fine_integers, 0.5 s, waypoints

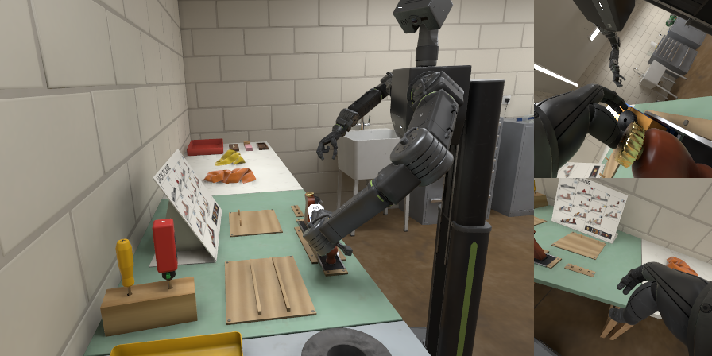R 348 -282 1027, -3 38 -93, 100 9 0, 32, tips 12 17 104, 20 62 105, 5 62 106, -8 34 56, -18 34 49. L 373 244 918, 18 -68 -71, 24 73 -64, 41, tips 13 -13 104, 20 -66 105, 5 -66 106, -8 -34 55, -18 -32 49. Base. Camera 381 1232 1357, 15 -95 -27, -99 -14 -3
34759,-28196,102683,-19157,-20854,-3727,3238,1246,1667,10430,1983,6159,10530,506,6170,10557,-843,3419,5551,-1847,3366,4927,37267,24386,91830,2381,26735,-10477,4050,1301,-1301,10419,1966,-6627,10533,548,-6596,10552,-810,-3383,5542,-1801,-3240,4866,0,0,0

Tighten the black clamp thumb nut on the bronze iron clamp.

34753,-28213,102679,-19153,-20852,-3740,3277,1173,1642,10430,1980,6109,10527,503,6156,10555,-843,3422,5564,-1799,3338,4842,37139,24421,91860,-9862,27839,-12282,3025,1301,-1799,10419,1966,-6128,10534,548,-5995,10552,-817,-3383,5581,-1790,-3245,4988,-2,5,0
